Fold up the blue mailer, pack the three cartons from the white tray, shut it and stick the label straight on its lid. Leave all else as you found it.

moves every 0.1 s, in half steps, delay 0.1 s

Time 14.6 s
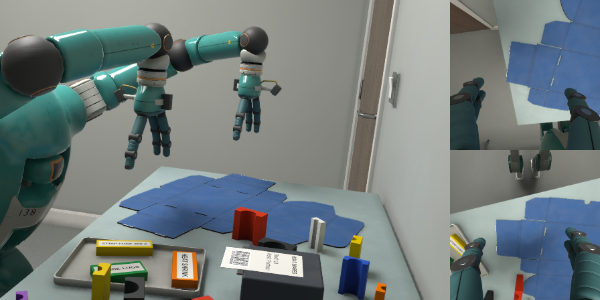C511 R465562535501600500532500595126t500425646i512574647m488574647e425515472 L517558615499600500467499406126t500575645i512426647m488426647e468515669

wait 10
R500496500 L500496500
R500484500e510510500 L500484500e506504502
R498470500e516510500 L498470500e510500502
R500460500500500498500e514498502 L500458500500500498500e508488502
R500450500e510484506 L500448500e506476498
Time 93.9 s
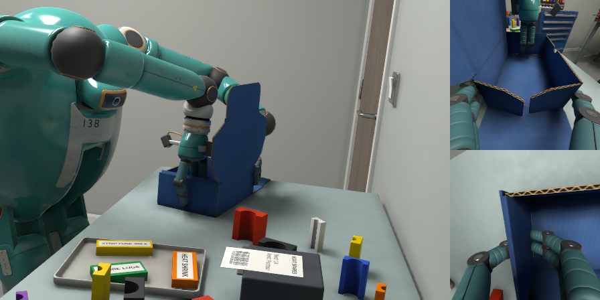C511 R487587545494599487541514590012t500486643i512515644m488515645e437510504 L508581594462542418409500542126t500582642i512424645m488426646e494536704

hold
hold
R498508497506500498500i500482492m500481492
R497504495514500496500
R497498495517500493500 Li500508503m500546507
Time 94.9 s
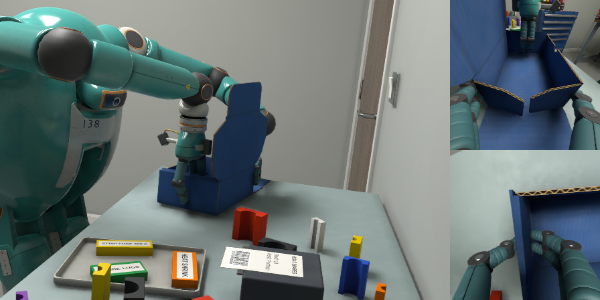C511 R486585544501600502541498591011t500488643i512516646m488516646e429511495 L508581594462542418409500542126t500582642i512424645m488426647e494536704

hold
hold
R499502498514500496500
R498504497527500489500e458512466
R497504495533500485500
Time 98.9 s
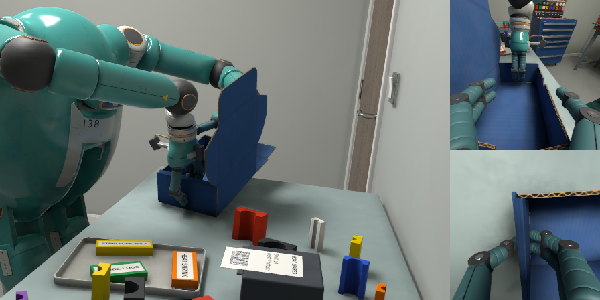C511 R486586544512596526539471587009t500486644i512513645m488513645e418516487 L494561578463541417409500541099t500560646i512445647m488445647e498529699

L482506447502500496500t500495500i500502500m500502500
L478510435503500493500t500491501i500508501m500508501
L476514429503500491500t500499500i500503500m500503500
L476516429503500491500t500494500i500505500m500505500
L475514430503500491500t500493499i500504499m500504499e522474425
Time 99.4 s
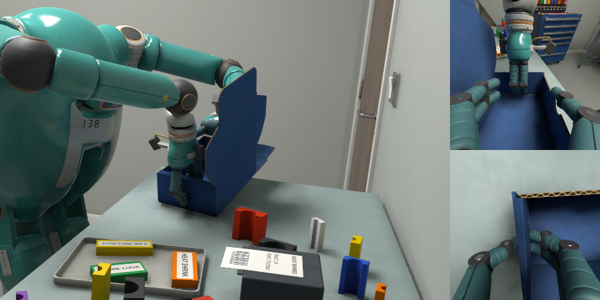C511 R486586544512596526539471587009t500486644i512513645m488513645e418516487 L489564561464544418409504541084t500552646i512451647m488451647e504528686

L476514432503498491500t500494500i500504500m500505500
L478514431503498491500t500493500i500505500m500505500
L478516435503500491500t500499500i500505500m500505500
L485522460t500499500
L497526488t500499500
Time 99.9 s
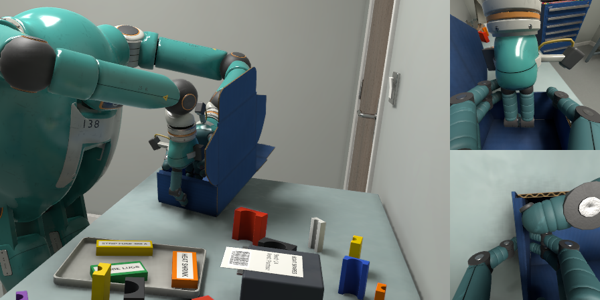C511 R486586544512596526539471587009t500486644i512513645m488513645e418516487 L483568543468549419410510542070t500545646i512458647m488458646e508521665

L504528507t500497500i500502500m500502500
Rt500521490i500481490m500480489 L507528514500498500500t500489499i500508500m500508500
L509536518t500481498i500514499m500514499
R500496500498500501500t500524489i500480490m500479489 L511542519501500502500t500479497i500514498m500516498
R501498502492500503500 L511544519496502505500t500485498i500506499m500512499
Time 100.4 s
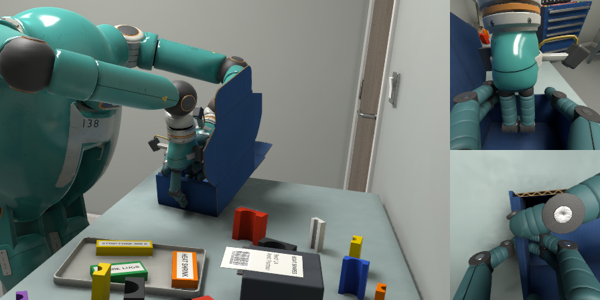C511 R486586544512596526539471587006t500487644i512510644m488510644e418516487 L483570543469546417409512541057t500537645i512468646m488460646e508525664

R502500503487500506500 L506544520491502508500t500498500i500498501m500507500
R502504503484500508500 L504544517489502512500t500505501i500493501m500504500
R502506503482500509500 L503544515490504514500t500508502i500492501m500502501
R502510503480500509500 L502544513487504513500t500509501i500494500m500501500
R502512503481500508500 L502544513489504512500t500510501i500495500m500500501
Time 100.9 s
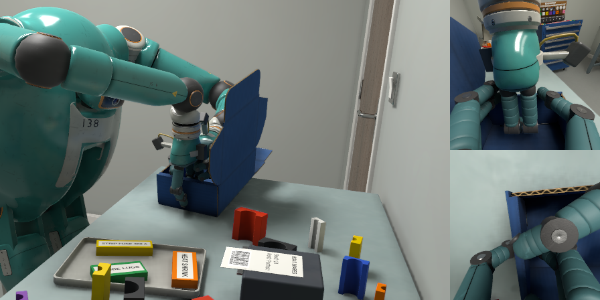C511 R486587544506599511541487590003t500489644i512509644m488510644e425514492 L484571545464527411409513540049t500529644i512465646m488462646e500548671

R502512503487500506500 L501542512497502509500t500510501
Li500497500m500499501
L495540503508502504500t500511501m500498501
hold
hold
R501512497 L494540502504504507500i500499500
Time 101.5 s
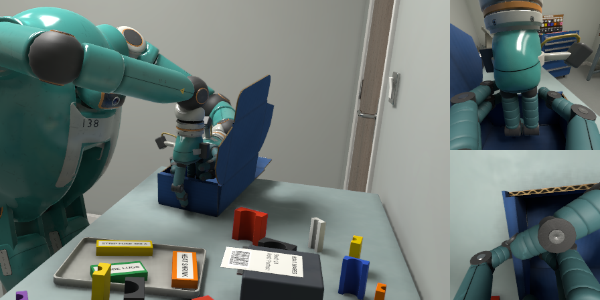C511 R486587545503600506541493591003t500489644i512509644m488509644e428513494 L485571546464521409409513539052t500530644i512461646m488462645e497554673

R501514497 L494542502500504507500t500511502
R501514497501500502500
Lm500497502
hold
hold
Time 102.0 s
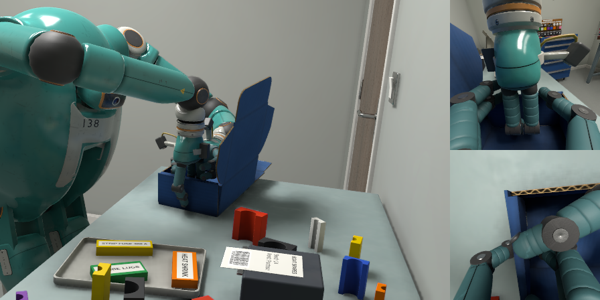C511 R486587545503600506541493591003t500489644i512509644m488509644e428513494 L485571546463518409409513539052t500531644i512461646m488463645e495557673

R501514497 L492542498502504506500
R501516497 L492544498498504508500
hold
Li500499500
hold
